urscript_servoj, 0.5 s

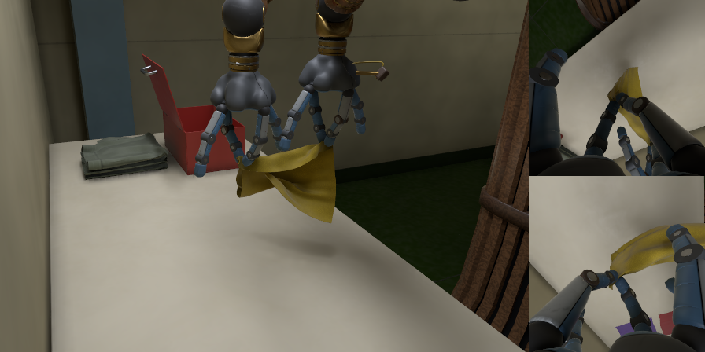R joints 53 90 -101 112 85 -79 -51, 628 -244 255, 0 0 -100, -36 93 0, 0, tips 0 -10 179, 116 0 177, 0 10 179, -115 0 177. L joints -6 95 -102 104 91 -77 31, 430 -241 280, 0 0 -100, -19 98 0, 0, tips 0 12 183, 115 0 177, 0 -6 182, -116 0 177. Torso joints 453. Base. Camera 965 577 575, -39 -84 -38, -91 42 2
servoj([0.9214, 1.5637, -1.7706, 1.9594, 1.4833, -1.3857, -0.8924]) # right
rq_move(255) # right
set_thumb([0.000, -0.010, 0.179]) # right
set_index([0.116, 0.000, 0.177]) # right
set_middle([0.000, 0.010, 0.179]) # right
set_ring([-0.115, 0.000, 0.177]) # right
servoj([-0.1027, 1.6516, -1.7884, 1.8234, 1.5883, -1.3387, 0.5398]) # left
rq_move(255) # left
set_thumb([0.000, 0.012, 0.183]) # left
set_index([0.115, 0.000, 0.177]) # left
set_middle([0.000, -0.006, 0.182]) # left
set_ring([-0.116, 0.000, 0.177]) # left
set_torso([0.453])
set_base([0.000, 0.000, 0.0000])

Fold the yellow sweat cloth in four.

servoj([0.9206, 1.5658, -1.7660, 1.9693, 1.4867, -1.3898, -0.8824]) # right
rq_move(254) # right
set_thumb([0.000, 0.014, 0.164]) # right
set_index([0.115, 0.000, 0.177]) # right
set_middle([0.000, -0.022, 0.156]) # right
servoj([-0.0784, 1.6706, -1.7606, 1.8453, 1.6117, -1.3633, 0.5348]) # left
set_thumb([0.000, -0.019, 0.164]) # left
set_index([0.116, 0.000, 0.176]) # left
set_middle([0.000, 0.029, 0.157]) # left
set_ring([-0.115, 0.000, 0.177]) # left
set_base([0.000, 0.000, -0.0001])
